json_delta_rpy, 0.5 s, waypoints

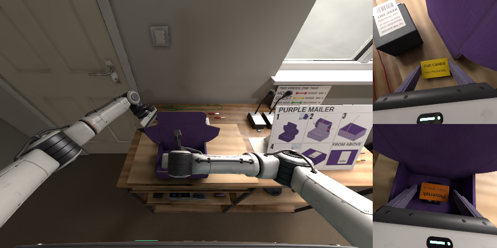R 422 17 46, 50 0 -87, 0 -100 0, 117. L 557 121 27, -16 -47 -87, -95 31 0, 89. Base. Head 0 47. Camera 150 0 571, 68 0 -73, 0 -100 0

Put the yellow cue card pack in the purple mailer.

{"right": {"position": {"x": -7.5, "y": -16.9, "z": 67.7}, "grip": 0.60}, "left": {"position": {"x": 23.4, "y": 49.4, "z": 52.4}, "rotation": {"roll": 6.2, "pitch": -5.1, "yaw": 13.3}, "grip": 0.62}, "base": {"forward": -0.6, "left": 0.0, "turn_left": 0.0}, "head": {"pan": -0.1, "tilt": 0.0}}
